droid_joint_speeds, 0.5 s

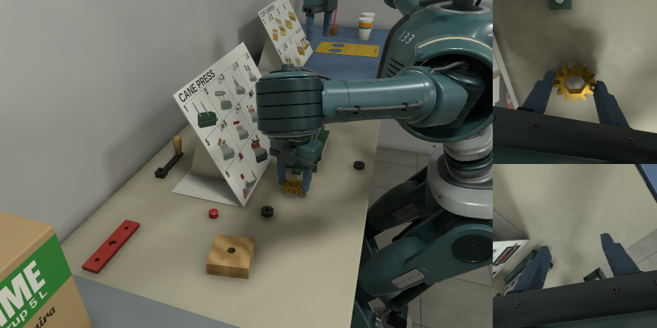R joints 114 73 -89 113 -74 109 -107, 371 -341 253, 1 0 -100, -51 -86 -1, 68. L joints 105 48 -123 134 82 -67 -20, 311 175 33, 0 0 -100, -97 26 0, 53. Torso joints 339. Base. Camera 157 903 570, 30 -78 -55, -94 -34 -2

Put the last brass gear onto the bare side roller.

[0.00, 0.00, 0.00, 0.00, 0.00, 0.00, 0.00, 0.38, 0.43, -0.10, 0.39, -0.03, 0.74, -0.32, 0.01, 0.62, 0.000, 0.000, 0.000, 0.000]
